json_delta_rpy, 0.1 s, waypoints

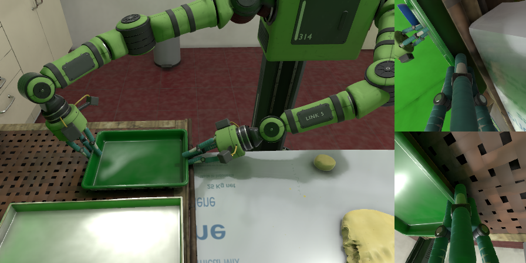R 321 -634 21, 0 34 -94, 0 -94 -34, 15. L 353 -371 27, 0 -91 -42, -1 42 -91, 13. Camera 903 -370 611, -75 3 -67, 4 100 0

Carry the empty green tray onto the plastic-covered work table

{"right": {"position": {"x": -0.9, "y": 0.6, "z": 8.0}, "rotation": {"roll": 0.1, "pitch": 0.0, "yaw": -0.4}, "grip": 0.00}, "left": {"position": {"x": 0.6, "y": 0.7, "z": 7.0}, "rotation": {"roll": 0.5, "pitch": 0.0, "yaw": -0.1}, "grip": 0.00}}
